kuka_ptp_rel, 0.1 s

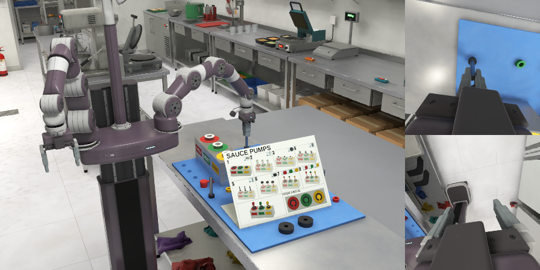R joints 22 8 3 116 0 54 -22, 358 -310 346, 0 0 -100, 0 -100 0, 94. L joints 107 54 15 68 0 42 -19, -90 667 113, 0 1 -100, 100 -3 0, 12. Torso joints 874. Base. Camera 1902 -414 1023, -86 36 -37, 40 92 -4

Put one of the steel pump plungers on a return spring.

L: PTP_REL {A1 -0.44, A2 -3.98, A3 1.02, A4 3.69, A5 -0.01, A6 -0.74, A7 0.44}
L: GRIP(5.7)
